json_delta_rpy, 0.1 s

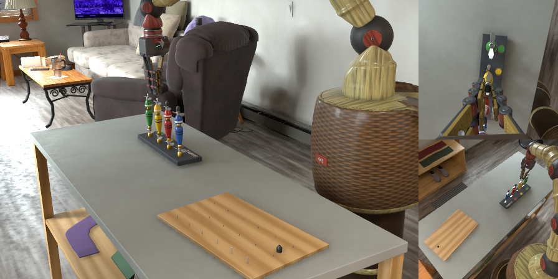R 603 -428 215, 0 0 -100, -97 -24 0, 10. Base. Camera 1148 1339 628, -37 -88 -31, -92 39 -3

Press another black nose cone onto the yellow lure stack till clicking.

{"arm": {"position": {"x": -0.1, "y": 1.1, "z": 0.0}, "grip": 0.00}}
